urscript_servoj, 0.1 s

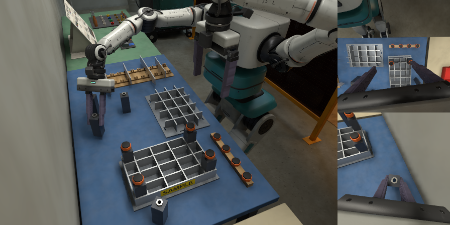R joints 97 6 -112 39 -55 55 -28, 702 -13 81, 29 40 -87, 81 -59 0, 35. L joints -28 135 58 104 132 -97 49, 373 235 298, 0 0 -100, 0 100 0, 128. Torso joints 304. Base. Camera 777 705 687, -37 -67 -64, -87 48 0
servoj([1.6919, 0.0981, -1.9555, 0.6820, -0.9623, 0.9625, -0.4927]) # right
rq_move(185) # right
servoj([-0.4930, 2.3519, 1.0163, 1.8143, 2.3111, -1.6966, 0.8586]) # left
rq_move(0) # left
set_torso([0.304])
set_base([0.000, 0.000, 0.0000])

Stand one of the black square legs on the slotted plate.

servoj([1.7739, 0.1329, -1.9447, 0.7800, -0.9636, 0.9979, -0.4466]) # right
rq_move(206) # right
servoj([-0.4925, 2.3518, 1.0164, 1.8152, 2.3112, -1.6964, 0.8593]) # left
set_base([0.000, 0.000, -0.0004])
